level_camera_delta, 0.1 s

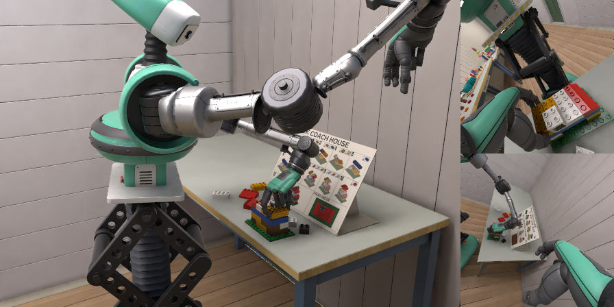R 360 139 946, 0 100 1, 7 -1 100, 77, tips 15 1 124, 24 93 125, 6 92 125, -10 40 66, -22 39 59. L 140 579 1262, 0 100 0, 88 0 48, 58, tips 15 -7 124, 24 -80 125, 7 -80 125, -10 -43 56, -22 -42 51. Base. Camera 1426, 0 30 96, 100 1 0

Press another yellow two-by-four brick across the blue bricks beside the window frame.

R500500500500500500501t500500500i500501500m500500500r500500500l501500499 L500504500500500500485t502468495i499516497m499514497r500500500l500500500 B500500500
